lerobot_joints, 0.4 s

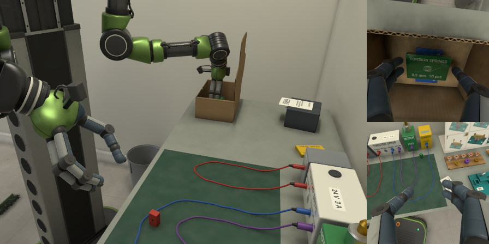R joints 27 -14 125 59 -102 49, 463 -238 212, 68 18 -71, 26 -97 1, 56, tips 0 -37 145, 12 36 147, -12 36 147. L joints 46 -14 108 -37 -77 -112, 256 493 46, 0 0 -100, -35 94 0, 98, tips 0 58 145, 12 -57 147, -12 -57 147. Torso joints 739. Base. Camera 800 -490 504, -52 72 -45, 81 59 2
{"right_j1.pos": 26.9, "right_j2.pos": -14.5, "right_j3.pos": 124.6, "right_j4.pos": 59.0, "right_j5.pos": -102.2, "right_j6.pos": 48.6, "right_grip.pos": 45, "right_thumb_x.pos": 0.0, "right_thumb_y.pos": -37.2, "right_thumb_z.pos": 145.4, "right_index_x.pos": 11.5, "right_index_y.pos": 36.3, "right_index_z.pos": 146.6, "right_middle_x.pos": -11.5, "right_middle_y.pos": 36.3, "right_middle_z.pos": 146.6, "left_j1.pos": 45.8, "left_j2.pos": -14.4, "left_j3.pos": 107.6, "left_j4.pos": -36.7, "left_j5.pos": -76.6, "left_j6.pos": -112.0, "left_grip.pos": 77, "left_thumb_x.pos": 0.0, "left_thumb_y.pos": 58.0, "left_thumb_z.pos": 145.2, "left_index_x.pos": 11.5, "left_index_y.pos": -56.6, "left_index_z.pos": 146.6, "left_middle_x.pos": -11.5, "left_middle_y.pos": -56.6, "left_middle_z.pos": 146.7, "t1.pos": 738.8, "forward.pos": 0.0, "left.pos": 0.0, "turn_left.pos": 0.0}

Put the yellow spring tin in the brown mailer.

{"right_j1.pos": 26.9, "right_j2.pos": -14.5, "right_j3.pos": 124.6, "right_j4.pos": 59.0, "right_j5.pos": -102.2, "right_j6.pos": 48.6, "right_grip.pos": 45, "right_thumb_x.pos": 0.0, "right_thumb_y.pos": -37.4, "right_thumb_z.pos": 145.5, "right_index_x.pos": 11.5, "right_index_y.pos": 36.9, "right_index_z.pos": 146.7, "right_middle_x.pos": -11.5, "right_middle_y.pos": 36.9, "right_middle_z.pos": 146.7, "left_j1.pos": 42.3, "left_j2.pos": -15.2, "left_j3.pos": 119.6, "left_j4.pos": -37.4, "left_j5.pos": -86.6, "left_j6.pos": -117.3, "left_grip.pos": 78, "left_thumb_x.pos": 0.0, "left_thumb_y.pos": 58.0, "left_thumb_z.pos": 145.2, "left_index_x.pos": 11.5, "left_index_y.pos": -56.6, "left_index_z.pos": 146.5, "left_middle_x.pos": -11.5, "left_middle_y.pos": -56.6, "left_middle_z.pos": 146.6, "t1.pos": 738.8, "forward.pos": 0.0, "left.pos": 0.0, "turn_left.pos": 0.0}
